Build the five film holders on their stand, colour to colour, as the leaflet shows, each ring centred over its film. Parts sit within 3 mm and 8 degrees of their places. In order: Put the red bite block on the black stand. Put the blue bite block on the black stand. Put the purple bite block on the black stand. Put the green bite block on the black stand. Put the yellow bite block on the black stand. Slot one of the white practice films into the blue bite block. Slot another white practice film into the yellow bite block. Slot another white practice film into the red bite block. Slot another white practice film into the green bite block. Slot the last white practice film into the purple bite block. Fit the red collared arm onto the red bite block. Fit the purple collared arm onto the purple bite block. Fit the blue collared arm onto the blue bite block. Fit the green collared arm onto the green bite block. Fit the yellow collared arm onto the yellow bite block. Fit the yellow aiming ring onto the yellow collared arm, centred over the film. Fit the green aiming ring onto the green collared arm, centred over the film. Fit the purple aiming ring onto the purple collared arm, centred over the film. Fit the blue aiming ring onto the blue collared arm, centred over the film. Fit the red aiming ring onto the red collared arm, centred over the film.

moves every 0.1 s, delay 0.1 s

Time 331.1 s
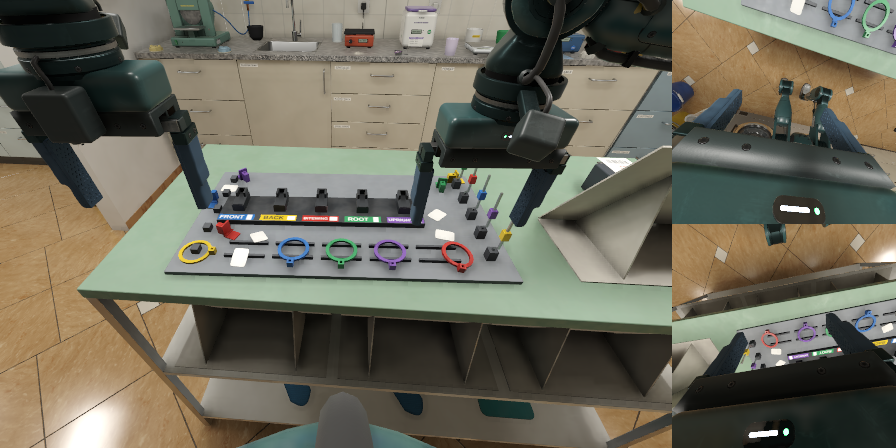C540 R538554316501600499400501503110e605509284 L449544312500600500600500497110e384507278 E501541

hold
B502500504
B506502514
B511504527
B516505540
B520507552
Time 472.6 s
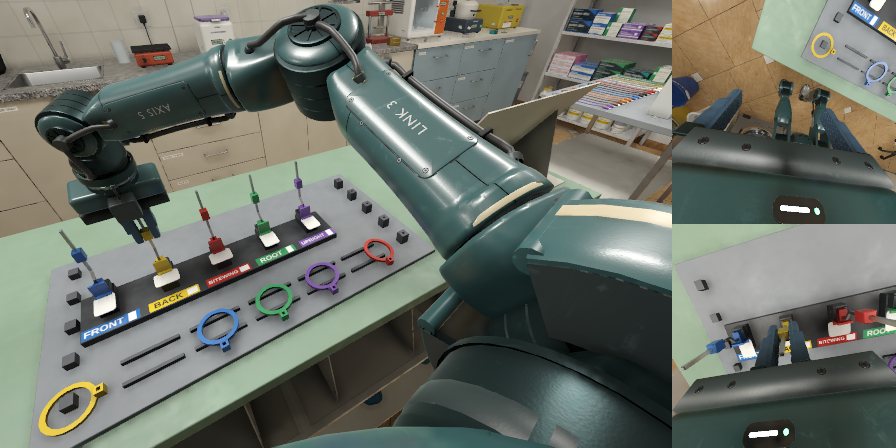C540 R417585345490598518585499553024e496514331 L403544253500600500573500568101e381507183 E457540

L500500500500500500460
L500500500500500500460
L500500500500500500460
L500500500500500500466
hold
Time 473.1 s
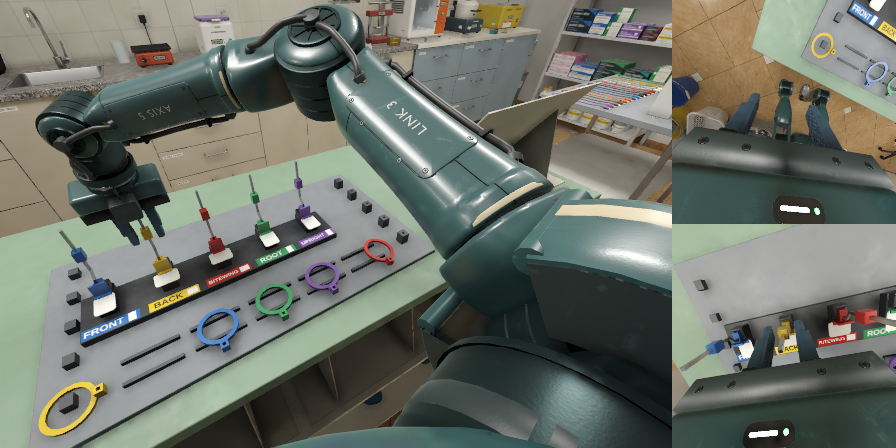C540 R417585345490598518585499553029e496514331 L403544253500600500573500568056e381507183 E457540

hold
hold
hold
hold
R500496500 L497502498500503500500
R500487500e500491497 L493505494500507500500
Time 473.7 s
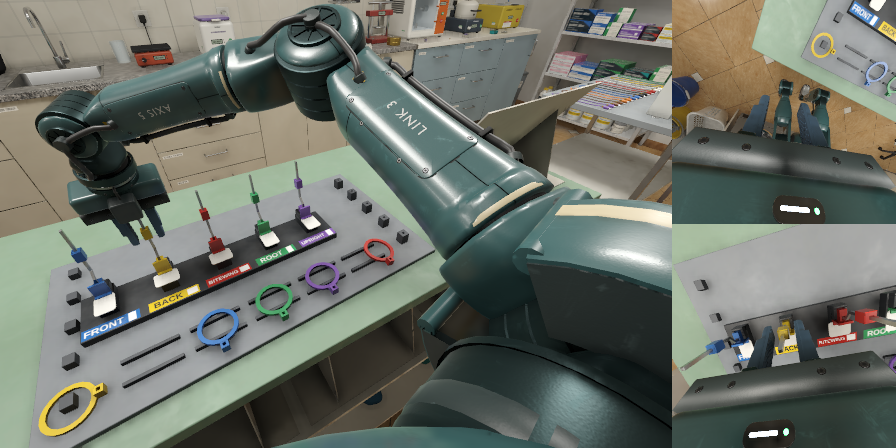C540 R417584345490598518585499553029e496514331 L403544253500600500573500568040e381507183 E457540

R500476500 L488508488500513500500
R500466499 L483511482500520500500
R500461499500499499500 L480514480500523500500
R500460498500498499500 L480514480500523500500
R500468493500494498500 L483511483500519501500
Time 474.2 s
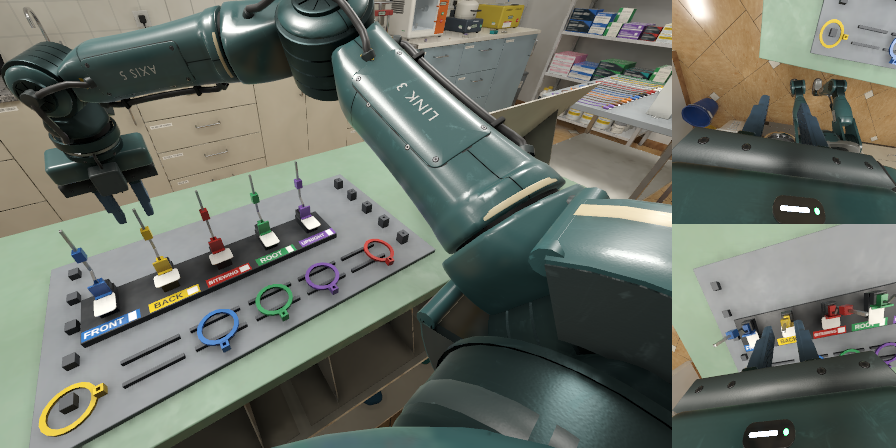C540 R417570345490598518584499554029e497507329 L396550245500600500590500544040e380515175 E457540

R500480485500487497500 L488508487500514501500
R500497475500479496500 L493505493499509500500
R500512466500472494500 L497502498
R500525460499467493500
R500533456499464493500 L500500500
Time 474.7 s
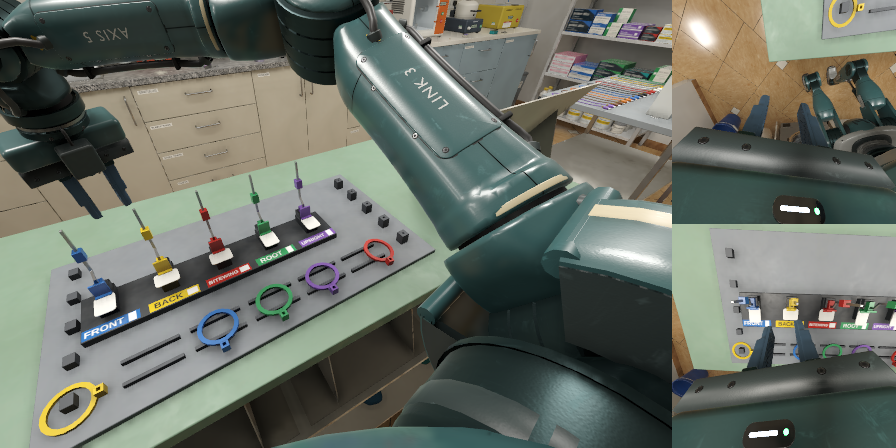C540 R417564331492599514558493581029e496505327 L390554240500600500598500522040e380520168 E457540

R500537455499462493500
R500537455498462494500e485515496
R500537454497462495500e484516494
R501537455497462495500
R500535459497465496500
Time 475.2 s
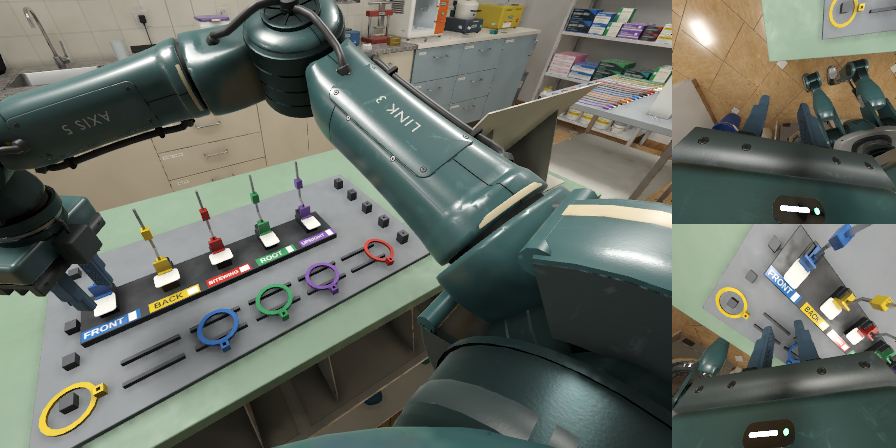C540 R417585306497600507488493599029e487514325 L390553240500600500598500522040e380519169 E457540

R500531466497471497500
R500526476498480498500
R500520487499489499500
R500513495
R500506499
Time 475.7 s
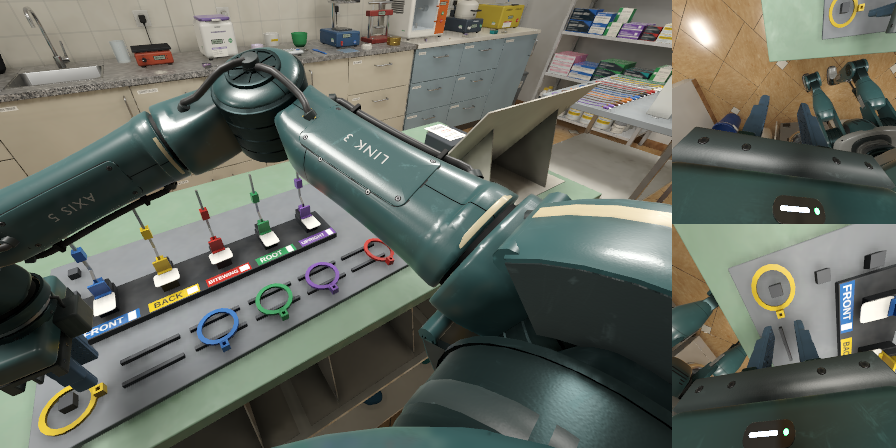C540 R417599292500600502449498586029e482522322 L390553240500600500598500522040e380519169 E457540

R500501500500500500500
hold
hold
R500507500499499500500
R501513500498498499500
R501517501
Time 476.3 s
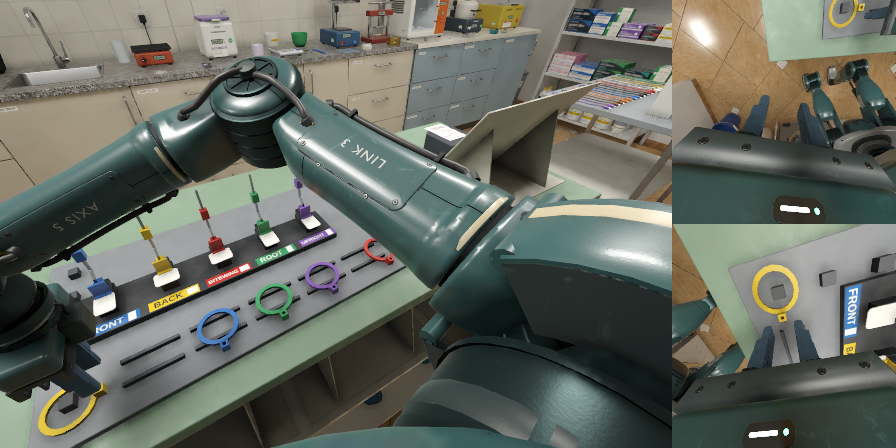C540 R417602292501600501448499585029e481525322 L390553240500600500598500522040e380519169 E457540

R500517500
R500514500
R500509500
R500504500
hold
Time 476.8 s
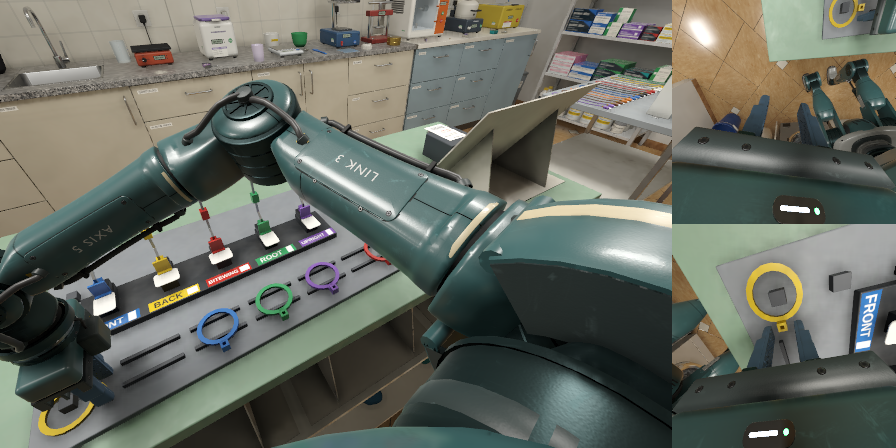C540 R417609292501600501447500585029e480528322 L390553240500600500598500522040e380519169 E457540

hold
R500500500500500500471
hold
hold
hold
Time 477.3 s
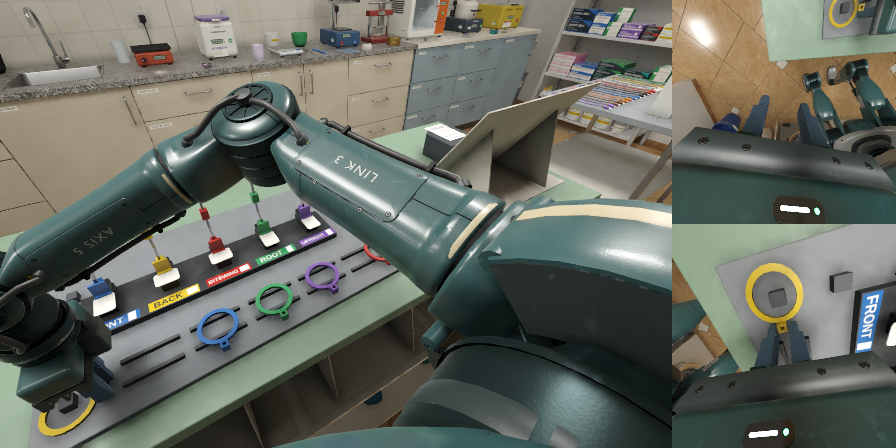C540 R417609292501600501447500585012e480528322 L390553240500600500597500522040e380519169 E457540

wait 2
R500499500
R500492501
R500482503500498500500
R500473511500491500500
R500467521500482500500
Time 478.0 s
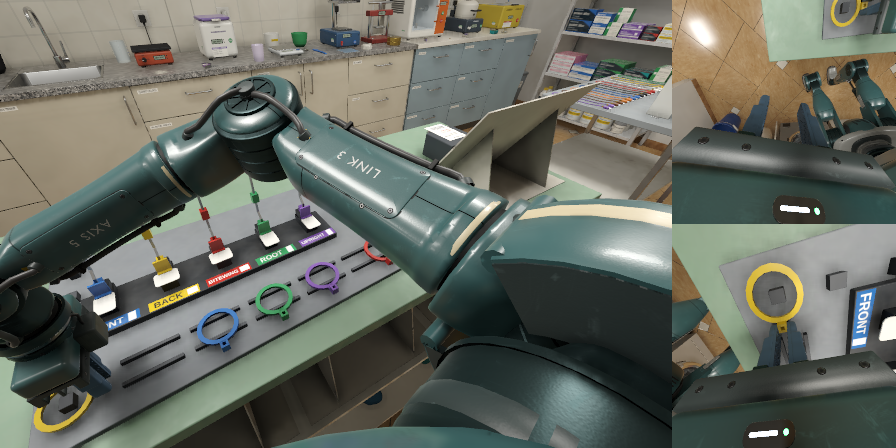C540 R417604293501600501445500583011e482525323 L390553240500600500598500522040e380519169 E457540

R499464533500472500500
R499465543500464500500
R499466547500461500500
R498466548500460500500
R498465548501459500500e508489503
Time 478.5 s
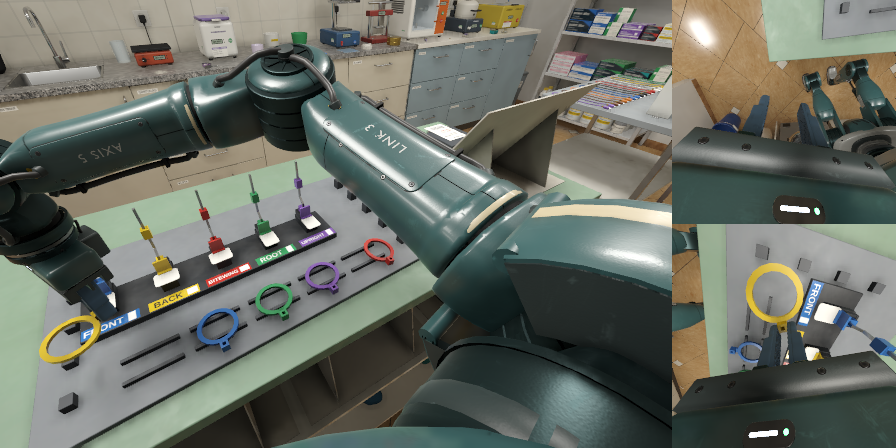C540 R417586312501600500410501544011e489521328 L390553240500600500598500522040e380519168 E457540

R499465547501459500500
R499467546501461500500
R498470543501463500500
R498476536501469500500
R499484528501476500500
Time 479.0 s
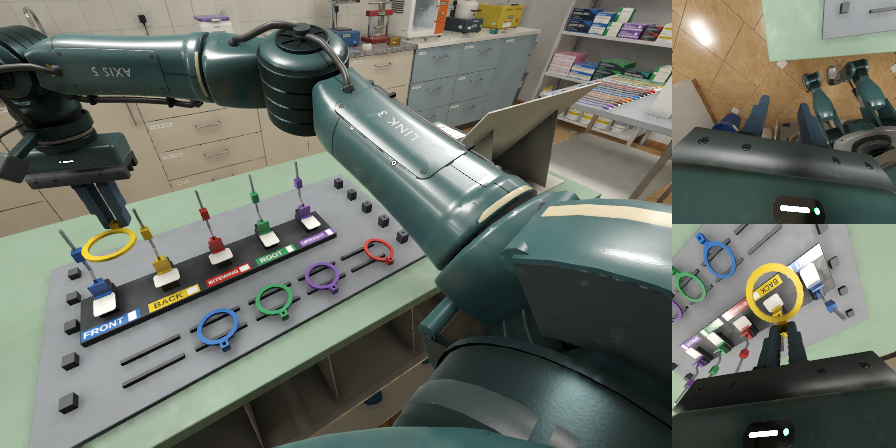C540 R416566339501600501406501465011e490517327 L390553240500600500597500522040e380519168 E457540

R500495518501484500500
R500504509500491500500
R499505504
hold
hold
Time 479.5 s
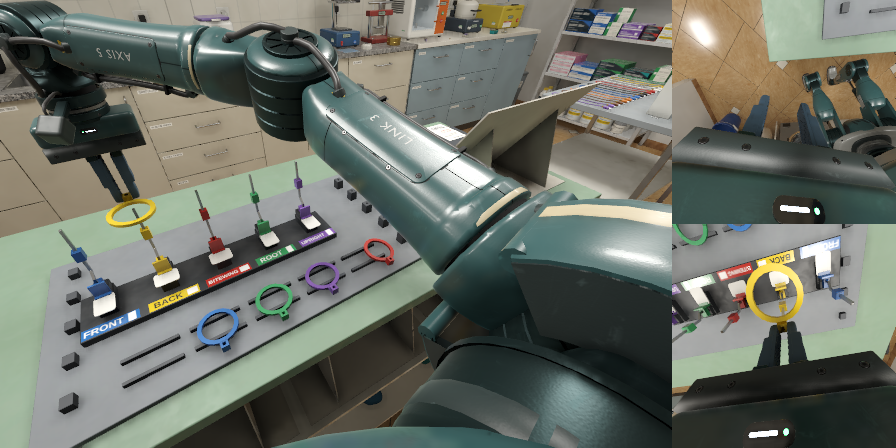C540 R416565346501600501416501446011e488518326 L390553240500600500597500522040e380519168 E457540

hold
R501504499
R501507499499500500500
R500507500
R500506500
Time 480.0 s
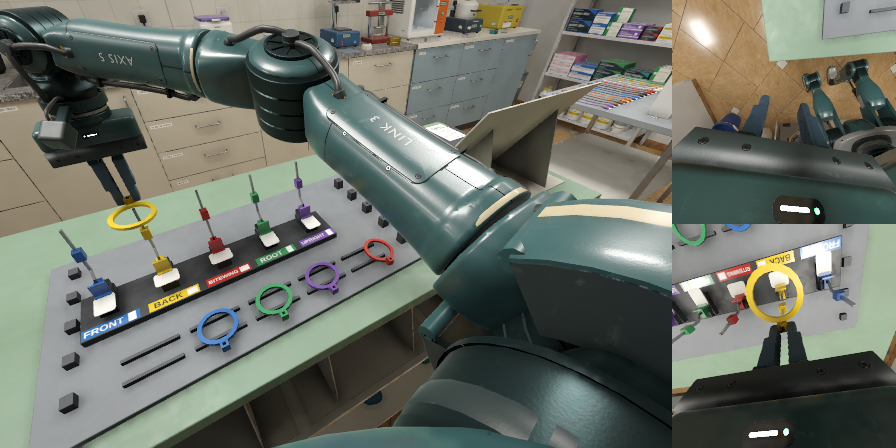C540 R416566346501600500416501446011e488518327 L390553240500600500598500522040e380519169 E457540

R500506499
R500506500
R500504500
hold
hold
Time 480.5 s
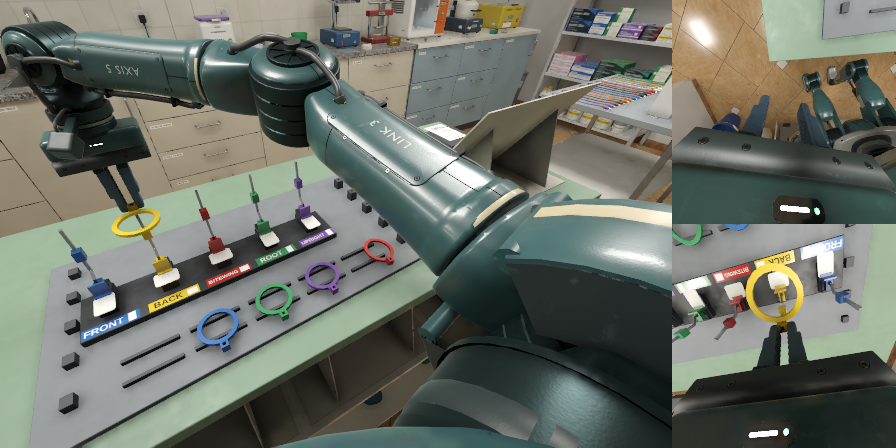C540 R416570346501600500416501446011e489520328 L390553240500600500598500522040e380519169 E457540

R500504500
R500508500
R500511499
R500513499501500500500
R501512499
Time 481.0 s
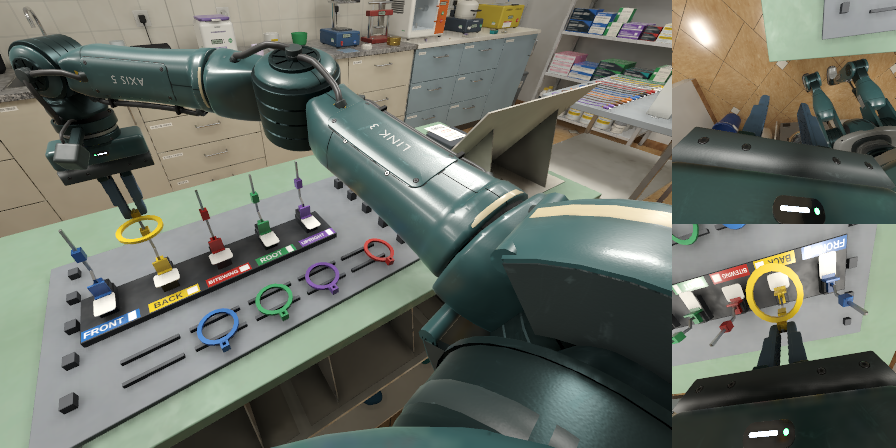C540 R416574346501600501416501446011e489522329 L390553240500600500598500522040e380519169 E457540

R501511499
R501509500
R501507499
R500504499
R500502500
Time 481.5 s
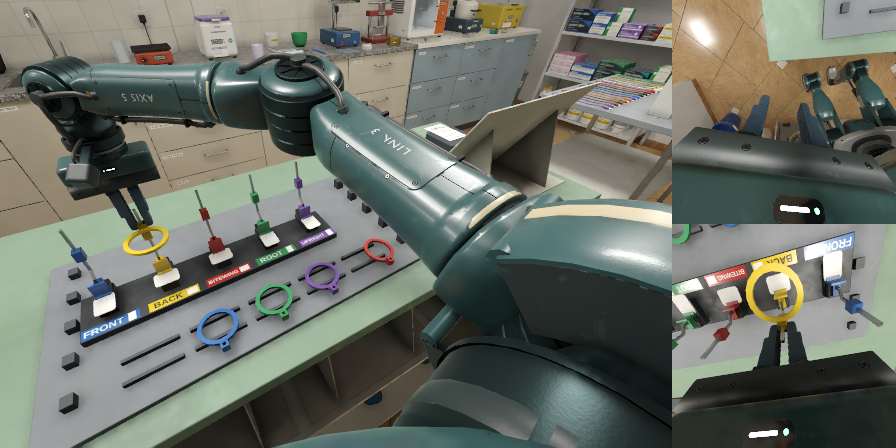C540 R417578345501600501416501446011e490524330 L390553240500600500598500522040e380519169 E457540

R500502500
hold
hold
R500502500500500500518
hold
hold
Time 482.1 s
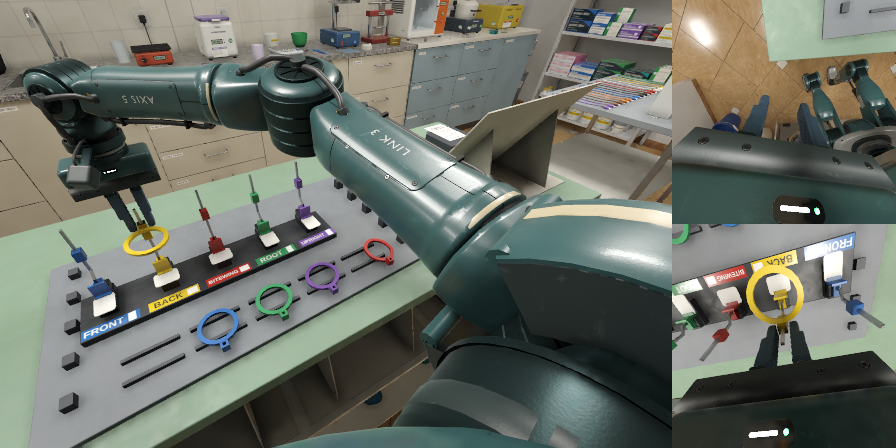C540 R417579345501600501416501446022e490524330 L390553240500600500598500522040e380519169 E457540

hold
R500495500
R500487500
R500476500
R500467500
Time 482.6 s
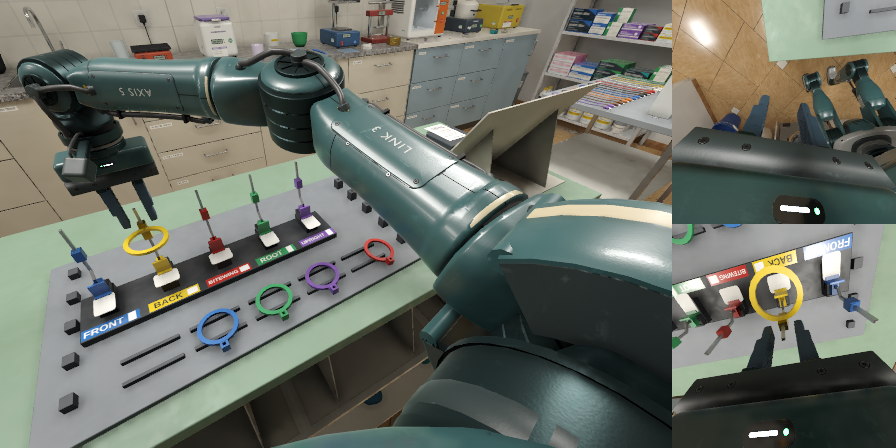C540 R417575345501600501416501446029e490523330 L390553240500600500597500522040e380519168 E457540

R504467498
R512475495
R522488491
R531503487
R538516484e540497522
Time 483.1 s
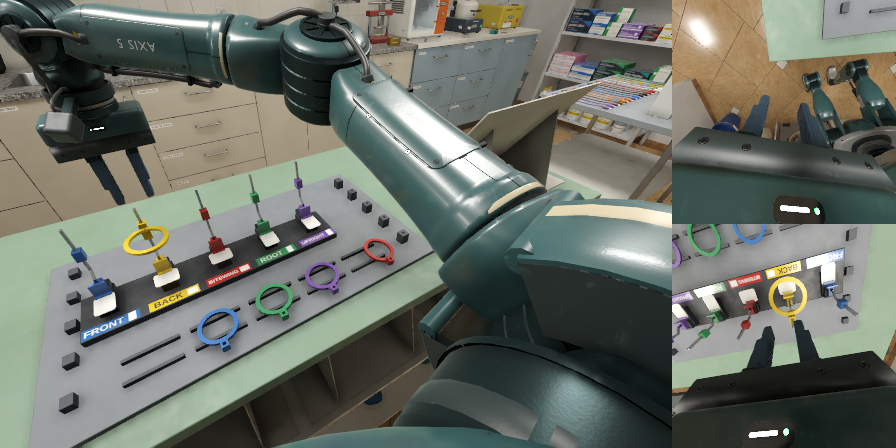C540 R424563342500600501416501446029e496515332 L390553240500600500598500522040e380519169 E457540

R543525482
R546529480
R547530480
R547531480
R547531480
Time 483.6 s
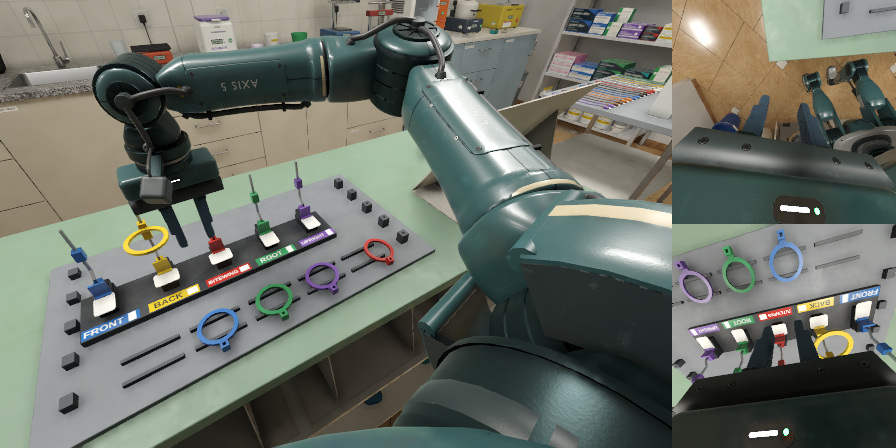C540 R448577332500600501416501446029e520517342 L390553240500600500598500522040e380519168 E457540

R546530480499500499500
R546530480
R542528482e532510502
R535525485e525508500
R524521490
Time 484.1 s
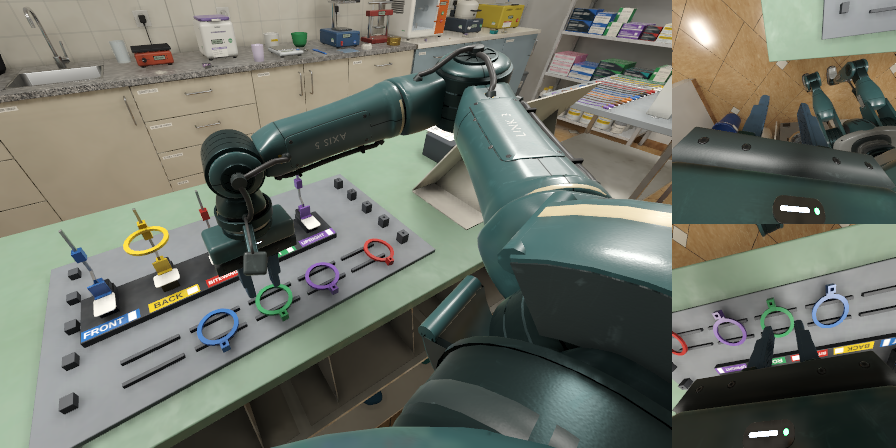C540 R472593321501600501416501446029e540524346 L390553240500600500598500522040e380519168 E457540

R513518494
R506513498
hold
hold
hold
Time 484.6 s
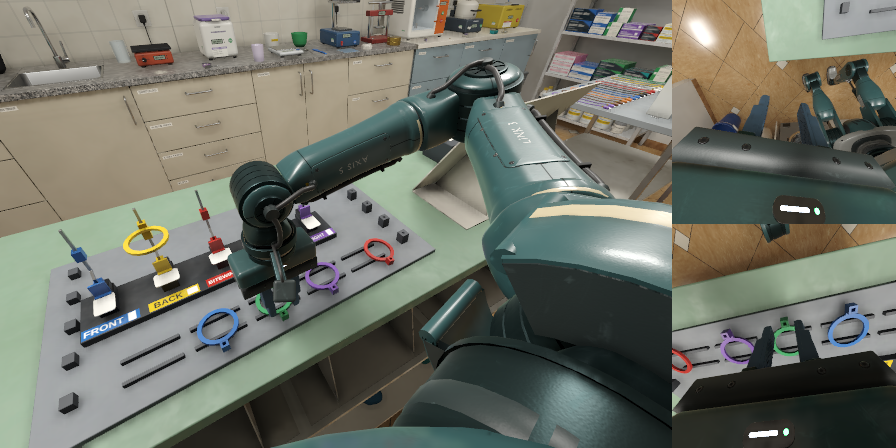C540 R477600319501600501416501446029e545528346 L390553240500600500597500522040e380519169 E457540

R499505500
R499512500
R500514500
R500514500
R500511500
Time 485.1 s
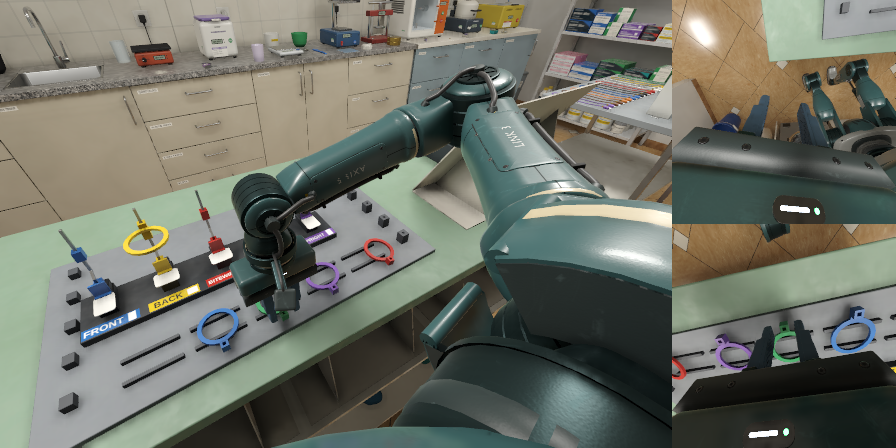C540 R477606319501600501416501446029e544530346 L390553240500600500598500522040e380519169 E457540

R500508500
hold
R500501500
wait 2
R500500500500500500471
hold
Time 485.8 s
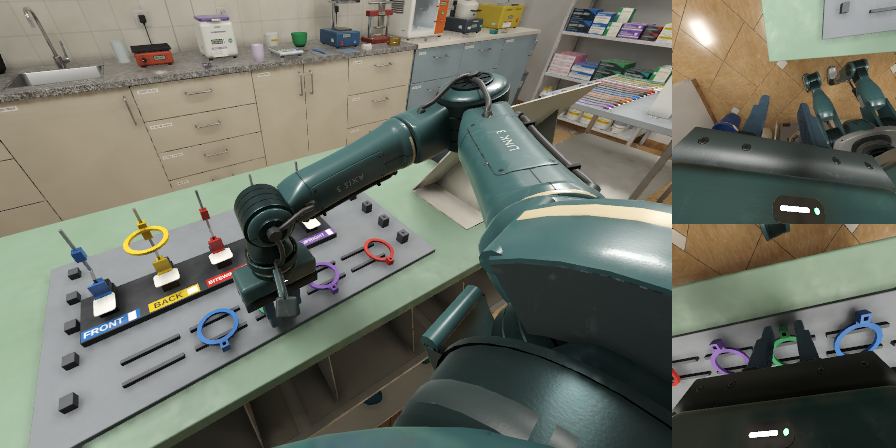C540 R477608319501600501416501446029e544531346 L390553240500600500598500522040e380519169 E457540

hold
hold
hold
hold
R500495500
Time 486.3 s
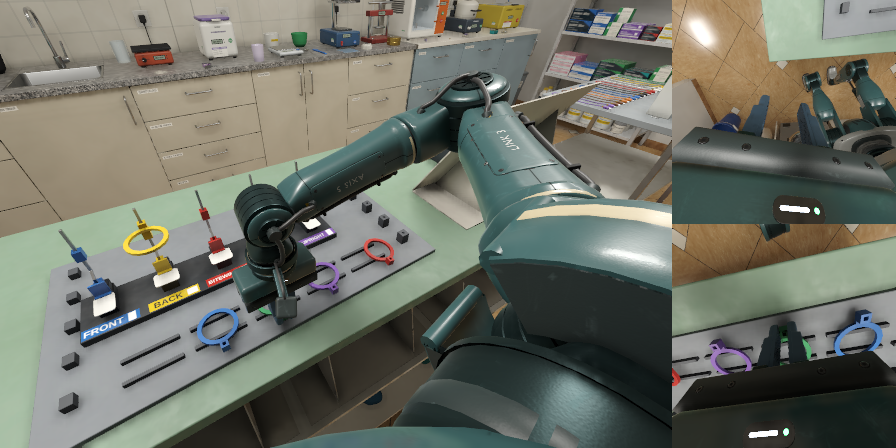C540 R477608319501600501416501446011e544531346 L390553240500600500598500522040e380519169 E457540

R500486501500501500500
R498478505500508500500
R496474511500519500500
R494475517500530500500e503487498
R492478522500537500500e500487498
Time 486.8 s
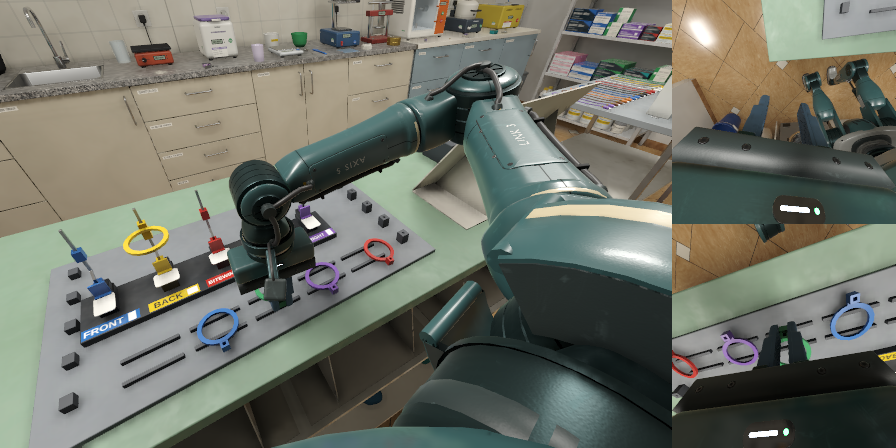C540 R476599322501600501409501459011e545528346 L390553240500600500597500522040e380519169 E457540

R491481524500541500500
R490482524500542500500
R490483524500542500500
R490482525500542500500
R491483525500543500500e496492499
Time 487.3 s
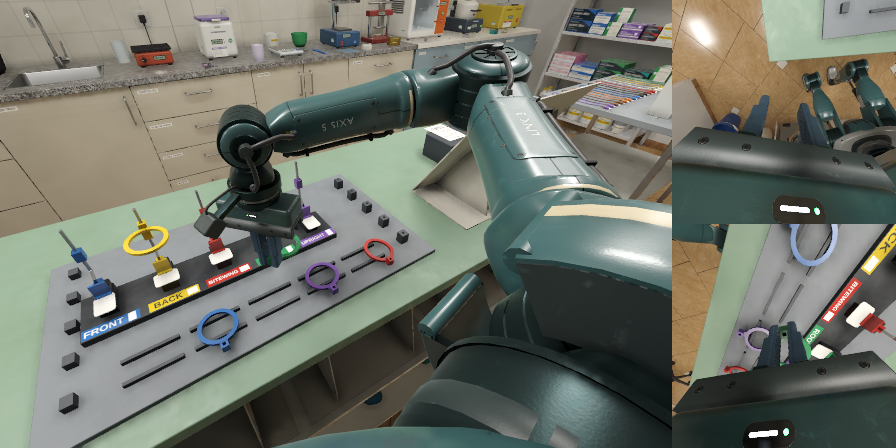C540 R471588335501600500406501535011e545523345 L390553240500600500598500522040e380519169 E457540

R491483525501543500500e494488498
R491483525501542500500
R490482524500542500500
R490483524500543500500
R491483525501543500500
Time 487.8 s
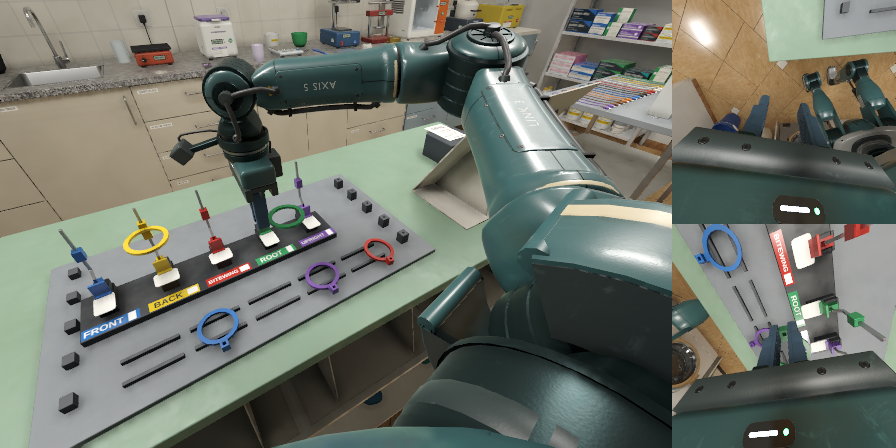C540 R466577350502600500470501595011e540518344 L390553240500600500597500522040e380519169 E457540

R491482525501542500500
R491482524501542500500e487489497
R490483524500542500500e485488496
R491483524500542500500
R492486522501538500500
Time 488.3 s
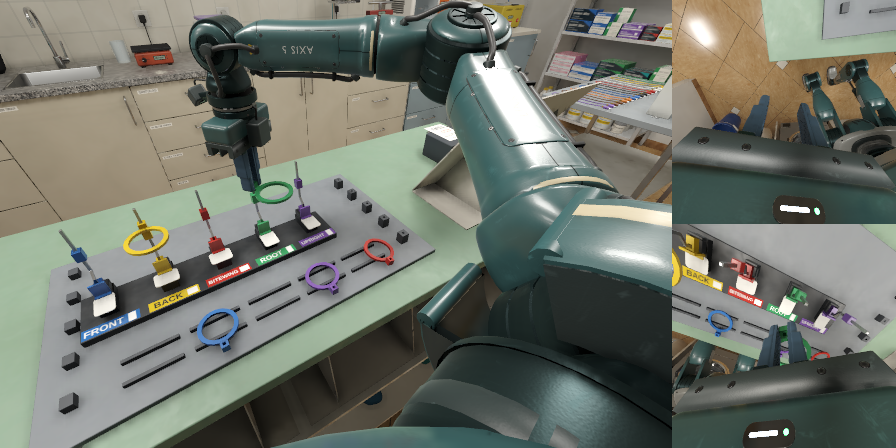C540 R461567364501600500549500587011e532513343 L390553240500600500598500522040e380519169 E457540

R493490519501532500500
R495497514500524500500
R497504508500514500500
R498506504501507500500
hold
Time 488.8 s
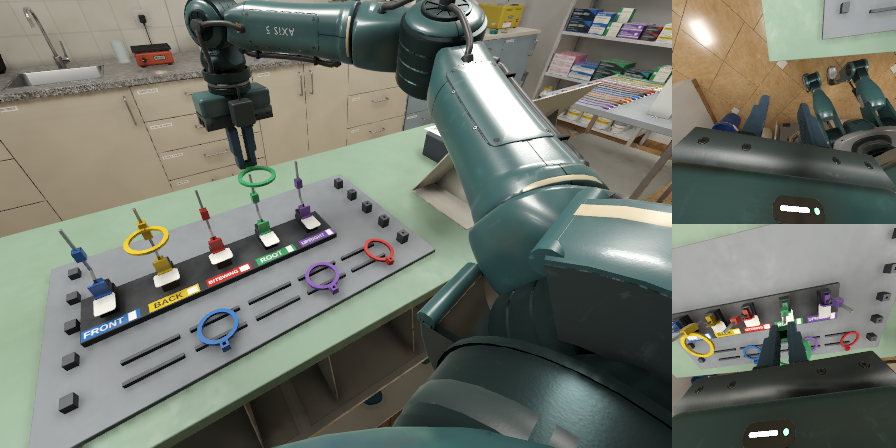C540 R458565371501600500583499556011e527512342 L390553240500600500598500522040e380519169 E457540

R500501500
hold
hold
R501502501
R501504501499501500500
R501506501
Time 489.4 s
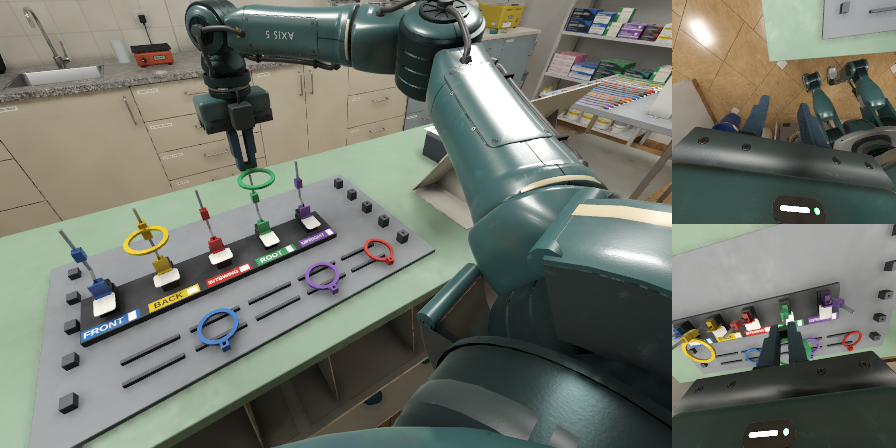C540 R458566372502600500584499554011e527513343 L390553240500600500597500522040e380519169 E457540

R500506500
R500506500
R500506500
R500504500
hold
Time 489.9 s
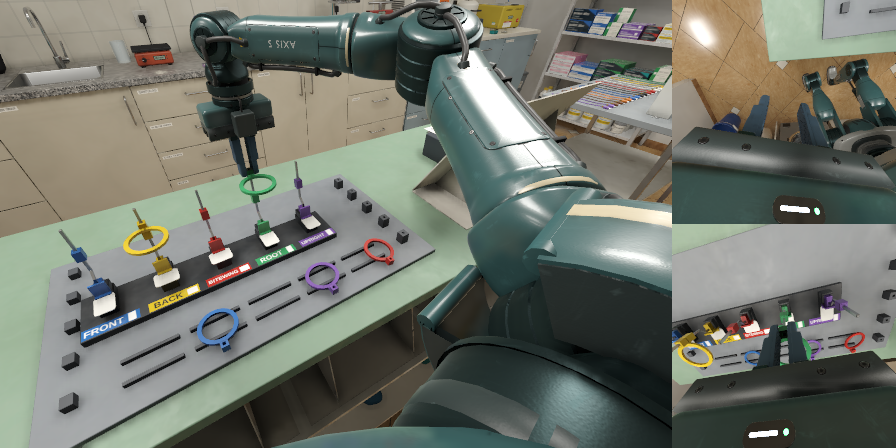C540 R458569372501600500584499554011e527514343 L390553240500600500597500522040e380519169 E457540

hold
R501504499
R501509499
R500512499
R500512499
